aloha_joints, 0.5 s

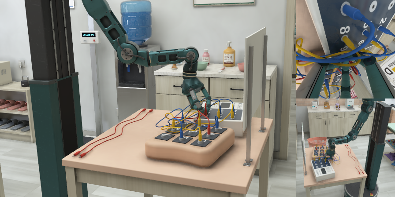R joints -17 23 71 0 -99 44, 558 75 98, 51 -32 -80, 72 -34 60, 0, tips 0 0 146, 10 6 152, -10 6 152. Torso joints 824. Base. Camera 970 -1449 552, -39 89 -24, 92 39 -4
[-0.294, 0.409, 1.236, -0.006, -1.726, 0.777, 0.00, 0.000, 0.000, 0.146, 0.010, 0.006, 0.152, -0.010, 0.006, 0.152, 0.824, 0.000, 0.000, 0.000]

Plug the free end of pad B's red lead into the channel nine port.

[-0.292, 0.413, 1.222, -0.006, -1.723, 0.776, 0.14, 0.000, -0.017, 0.152, 0.017, 0.010, 0.153, -0.017, 0.009, 0.152, 0.824, 0.000, 0.000, 0.000]
